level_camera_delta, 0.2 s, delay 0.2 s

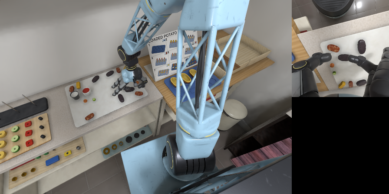R -77 668 537, 0 100 1, -98 1 -22, 45, tips 0 -37 160, 30 124 157, 0 31 159, -30 124 157. Camera 761, 0 82 57, 100 0 0

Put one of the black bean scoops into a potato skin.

R436506481500477500500t500501498i500501500m500502500r500499500
